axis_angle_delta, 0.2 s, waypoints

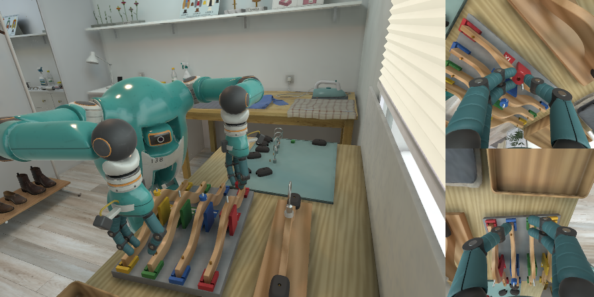R 569 -345 174, 0 1 -100, -88 -47 0, 27, tips 0 -22 146, 12 21 147, -12 22 147. L 554 -28 170, 0 0 -100, 91 -42 0, 10, tips 0 15 145, 12 -13 147, -12 -13 146. Base. Camera 1004 -513 563, -66 63 -40, 71 70 -7

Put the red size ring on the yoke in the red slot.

right position: 0.0 0.0 0.0; gripper: 2.7; thumb: 0.0 0.0 0.0; index: 0.0 0.0 0.0; middle: 0.0 0.0 0.0
left position: -1.2 -3.4 0.3; rotation: 0.00 0.00 -1.00 10.0; gripper: 0.0; thumb: 0.0 -1.2 -0.5; index: 0.0 0.9 -0.3; middle: 0.0 0.8 -0.3
base: 0.0 0.0 0.0
